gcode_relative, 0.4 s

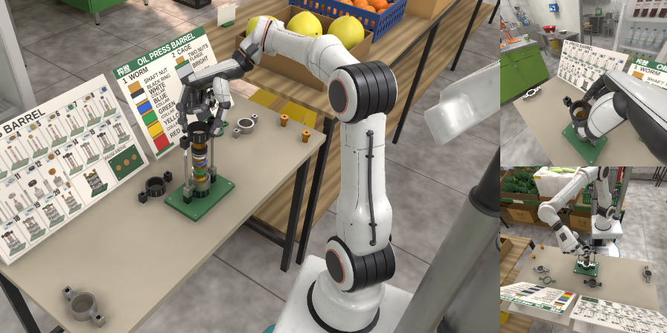R 540 -175 243, -13 58 -81, 98 21 -1, 31, tips 21 30 176, 22 102 178, 9 64 89, -14 61 80, -31 59 72. Base. Camera 73 635 959, 27 -69 -67, -91 -41 6

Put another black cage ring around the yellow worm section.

G91 G1 X-0.5 Y-0.3 Z-11.1 A0.2 B0.1 C-0.5 S16.1
